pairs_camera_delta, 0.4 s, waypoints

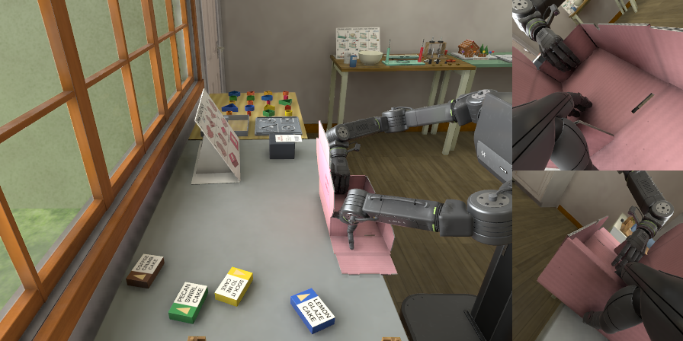R 315 68 1292, 2 93 36, -3 36 -93, 12, tips 13 29 105, 19 53 106, 3 53 106, -15 53 101, -28 53 95. L 281 198 1095, 0 88 48, -4 48 -88, 81, tips 14 23 96, 17 -102 96, 3 -105 95, -10 -103 95, -24 -98 78. Base. Camera 706, -2 -88 -48

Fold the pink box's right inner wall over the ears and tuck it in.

R: position x=-3 y=-1 z=-2 rotation rx=-0.5 ry=+0.2 rz=+0.5 grip=-12 thumb thumb_x=-6 thumb_y=+7 thumb_z=-4 index index_x=-1 index_y=-11 index_z=-3 middle middle_x=+0 middle_y=-11 middle_z=-4 ring ring_x=+4 ring_y=-6 ring_z=+1 little little_x=+3 little_y=+1 little_z=-1 | L: position x=+1 y=+12 z=+6 rotation rx=-0.7 ry=+0.5 rz=-0.7 thumb thumb_x=-1 thumb_y=-7 thumb_z=+3 index index_x=+0 index_y=+5 index_z=+2 middle middle_x=+0 middle_y=+3 middle_z=+2 ring ring_x=+0 ring_y=+0 ring_z=+0 little little_x=+0 little_y=-1 little_z=-1 | base forward=+0 left=+0 turn_left=+0.0
